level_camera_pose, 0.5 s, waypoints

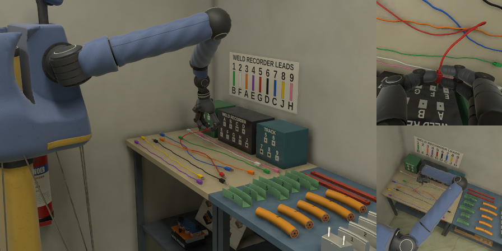R 92 637 2263, 13 98 18, -68 -4 73, 6, tips 0 -15 158, 15 12 159, -15 14 160. Base. Camera 739, 0 26 97, 100 2 0
R523659816513598518432496573006t500500500i500500500m500500500 B500500500

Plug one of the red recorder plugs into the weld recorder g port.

R538674812515598516444495583000t500517490i500489494m500485492
